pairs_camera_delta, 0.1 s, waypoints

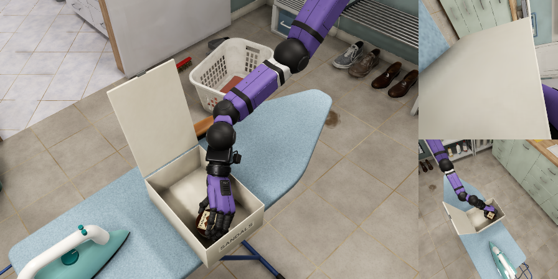R 3 223 1012, -46 77 44, 49 63 -60, 72, tips 15 3 122, 21 90 122, 4 91 123, -12 85 120, -28 86 105. Base. Camera 1805, -5 -67 -74

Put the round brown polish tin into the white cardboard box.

position x=-1 y=+2 z=+3 rotation rx=+0.1 ry=+0.3 rz=-0.3 grip=-15 thumb thumb_x=+0 thumb_y=+12 thumb_z=-1 index index_x=-1 index_y=-10 index_z=+1 middle middle_x=+0 middle_y=+0 middle_z=+0 ring ring_x=+0 ring_y=-1 ring_z=+0 little little_x=+0 little_y=+0 little_z=+0
